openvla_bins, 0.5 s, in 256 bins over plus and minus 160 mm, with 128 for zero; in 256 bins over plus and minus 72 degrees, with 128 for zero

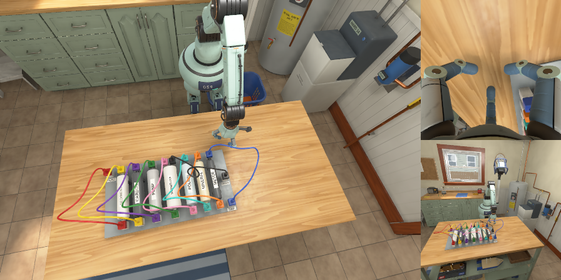R 81 -6 1000, -4 42 91, -55 75 -37, 50, tips 0 -33 134, 28 17 133, -28 17 134. Base. Camera 937, 4 -44 -90

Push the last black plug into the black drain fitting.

121 148 132 127 128 128 89 128 128 128 128 128 128 128 128 128 128 128 128
